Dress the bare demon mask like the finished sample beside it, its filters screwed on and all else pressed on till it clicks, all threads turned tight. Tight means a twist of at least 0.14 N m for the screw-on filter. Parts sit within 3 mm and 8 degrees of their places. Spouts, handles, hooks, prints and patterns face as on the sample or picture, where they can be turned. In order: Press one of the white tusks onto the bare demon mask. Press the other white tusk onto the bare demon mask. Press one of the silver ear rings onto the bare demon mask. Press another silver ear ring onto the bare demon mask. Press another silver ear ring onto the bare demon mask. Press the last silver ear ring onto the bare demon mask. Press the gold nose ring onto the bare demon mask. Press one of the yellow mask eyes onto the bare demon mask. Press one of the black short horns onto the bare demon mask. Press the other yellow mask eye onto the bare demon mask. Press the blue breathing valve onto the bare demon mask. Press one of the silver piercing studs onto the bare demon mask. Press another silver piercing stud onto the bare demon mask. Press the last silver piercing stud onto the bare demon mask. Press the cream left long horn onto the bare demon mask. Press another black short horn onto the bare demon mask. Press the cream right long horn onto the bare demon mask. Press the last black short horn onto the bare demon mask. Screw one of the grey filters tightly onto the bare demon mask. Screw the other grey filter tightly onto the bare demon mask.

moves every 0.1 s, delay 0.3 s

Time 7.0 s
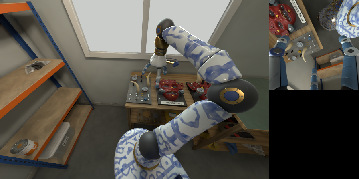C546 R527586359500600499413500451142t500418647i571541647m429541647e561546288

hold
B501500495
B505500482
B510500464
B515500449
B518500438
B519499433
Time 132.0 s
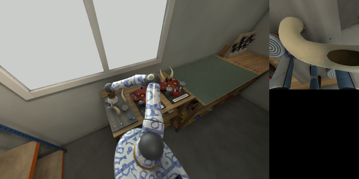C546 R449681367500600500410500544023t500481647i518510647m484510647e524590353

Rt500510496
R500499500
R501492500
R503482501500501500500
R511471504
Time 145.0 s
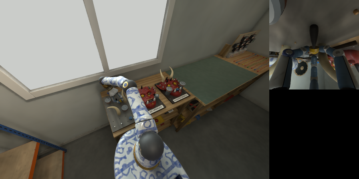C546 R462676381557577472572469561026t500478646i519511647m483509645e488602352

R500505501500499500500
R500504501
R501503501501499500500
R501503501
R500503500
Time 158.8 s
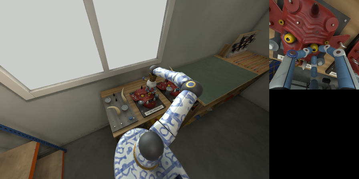C546 R534663399499600500593501536024t500487646i520511646m480511647e570582329

R500504500t500504500e502505501
R500506500t500504500
R500507500t500500499i499500500m501499500
R501509500t500505497i491495496m509495496
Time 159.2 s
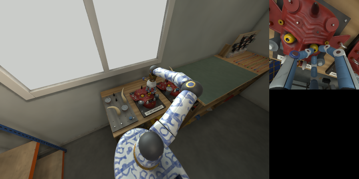C546 R534664399499600500593501536020t500492646i520511646m480511647e570583329

R502510501t500510494i483491492m517491492
R503511501t500512493i481489489m520489489
Rt500510495i488493493m513493493
Rt500506498i497498499m508495496
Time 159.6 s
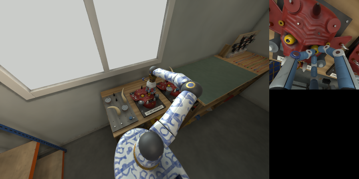C546 R533665400499600500593501536011t500496644i516509645m485509645e571584329

R504510502t500505499i498498500m503498499
Rt500506498i497497499m504497498
Rt500507497i495496497m506496497
R505512502i494495496m507495496
R505515502t500508496i493495496m508495496
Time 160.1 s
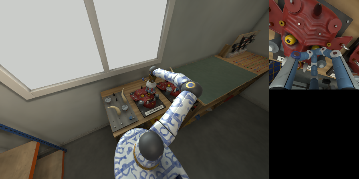C546 R533665400499600500593501537000t500498643i509506642m491506642e571584330

R505516502t500509496i492494495m509494495
Rt500510495i491494494m510494494
Rm510493494
hold
hold
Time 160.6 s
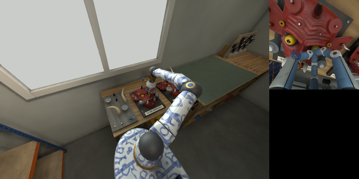C546 R533666400499600500593501537000t500498642i508506641m491506642e571584330

R505510503
R505504503
R505494502500500499500
R504483501500497499500i492494495
R497468494500491500500t500501498i497497498m504497497
R490460487500486500500t500486502i508503503m493503502
R481467476500481500500t500476503i515507504m485507504e502482485
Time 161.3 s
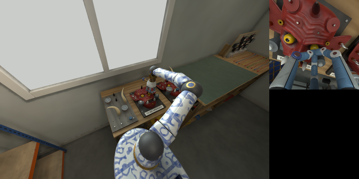C546 R534662399499600500592501538000t500498643i508506642m492506642e570582328

R474481466500478500500t500477503i515508504m486508504e505487484
R469494460500475500500e506491485
R467504457500472500500e506495489
R466512456499471500500t500499500e505500494
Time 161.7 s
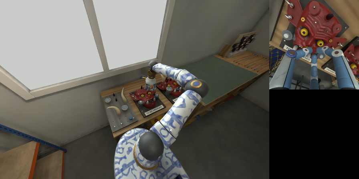C546 R527649390499600501580500561029t500477646i519511645m481511645e571575322

R466517456499470500500e504504499
R466520457499470500500e503507503
R467521457499470500500e500508507
R466521457499470501500e497508511
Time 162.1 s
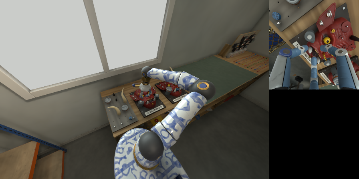C546 R513653371500600501548499588039t500472646i524514646m477513646e573574318

R467522457499471501500e493509515
R468524459499474501500e489509519
R470526462499476500500e485511523
R475526469499481501500
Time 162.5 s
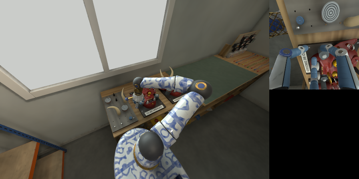C546 R501661355500600501512499599039t500472646i524514646m477513646e572576321

R482525477499485501500
R490520486500490501500
R495514493500494500500
R499507498
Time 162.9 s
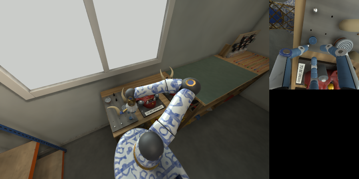C546 R489673340500600500477500597039t500472646i524514646m477513646e565580332

hold
hold
hold
R500504500
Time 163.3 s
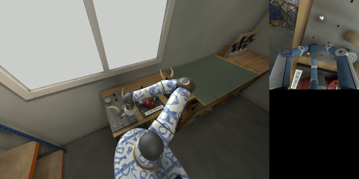C546 R488676338500600500472500596039t500472646i524514646m477513646e563582334

R500507500
R500509501
R500509500t500502500i499499500m502499500
R500506500t500505500i497498500m504498500
R500504500
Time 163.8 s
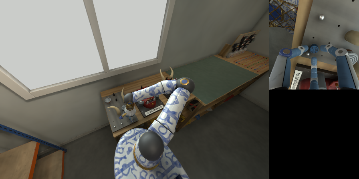C546 R488678338500600500472500596039t500472646i524514646m477513646e563583335

Rt500504500i497498500m504498500
Rt500504500i497498500m504498500
Rt500504500i497498500m504498500
Rt500504500i497498500m504498500
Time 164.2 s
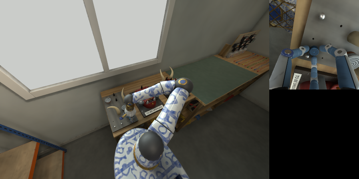C546 R488681338500600500472500596032t500477646i522512646m480512646e562584336

Rt500499500i496498500m499500500
Rt500502499i497499499m503498499
Rt500506497i493496497m508495496
hold
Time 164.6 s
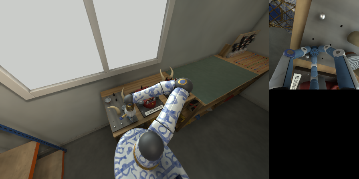C546 R488681338500600500472500596025t500480647i519511646m483510647e562584336

R500499500
R500493500
R502485501i494496497e506495493
R509476507500499500500
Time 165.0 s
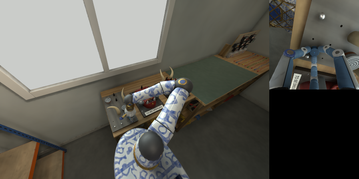C546 R488681338500600500472500596024t500481646i518510646m483509646e562584336

R518471514500498500500t500506497i493496496m508496496
R527471521500497500500t500507498i492495496m509495496
R533474526500496500500t500508497i491495495m510494495e526497471
R537478529500496500500e525502472
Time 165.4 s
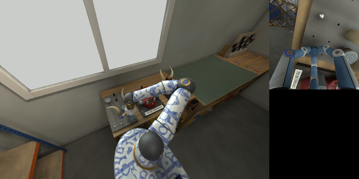C546 R490673340500600500471500596024t500481646i518510646m484510646e567580330

R538482530500496500500e520504476
R538484531500496499500e516504480
R538484531500496499500e513504484
R539487531500496499500e510505488
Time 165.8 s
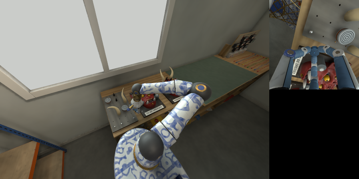C546 R502664350499600500467500594023t500481646i518510645m484509646e575580320

R539490531500496499500e509506491
R537496530501497499500e505505495
R534503528501497499500e500496497
R526512521e498497501
